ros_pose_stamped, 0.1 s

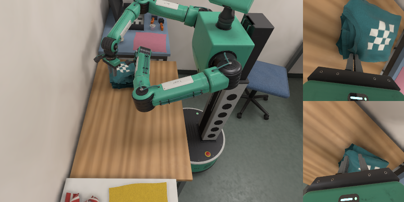R 644 -54 127, 0 0 -100, 72 -70 0, 31. L 498 -96 80, 23 -21 -95, 18 -95 25, 4. Base. Camera 499 923 999, -8 -64 -76, -100 6 5
right_pose: {position: {x: 0.6436, y: -0.0537, z: 0.1267}, orientation: {x: -0.921, y: -0.390, z: -0.002, w: 0.001}}
right_gripper: {position: 0.0307}
left_pose: {position: {x: 0.4980, y: -0.0961, z: 0.0799}, orientation: {x: 0.982, y: 0.105, z: 0.106, w: 0.116}}
left_gripper: {position: 0.0041}
base: {forward: 0.0000, left: 0.0000, turn_left: 0.000}

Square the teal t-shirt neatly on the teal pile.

right_pose: {position: {x: 0.6472, y: -0.0592, z: 0.1267}, orientation: {x: -0.889, y: -0.457, z: -0.002, w: 0.001}}
left_pose: {position: {x: 0.4980, y: -0.0956, z: 0.0802}, orientation: {x: 0.981, y: 0.107, z: 0.117, w: 0.109}}
left_gripper: {position: 0.0064}
